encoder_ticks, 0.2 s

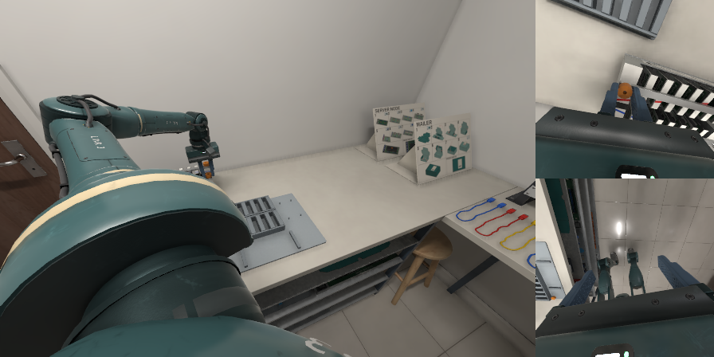R joints 114 37 -90 107 -68 98 -108, 398 -123 313, 0 0 -100, 0 -100 0, 110. L joints 51 108 -72 79 -74 73 -130, 235 688 134, 0 0 -100, -98 19 0, 23. Torso joints 395. Base. Head 54 36. Camera 81 71 538, 48 65 -59, 81 -59 0
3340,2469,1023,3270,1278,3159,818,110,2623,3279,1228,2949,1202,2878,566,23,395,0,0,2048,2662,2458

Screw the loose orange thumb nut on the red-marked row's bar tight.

3341,2470,1023,3271,1278,3158,819,110,2630,3282,1222,2952,1201,2878,331,0,395,0,0,2048,2660,2458
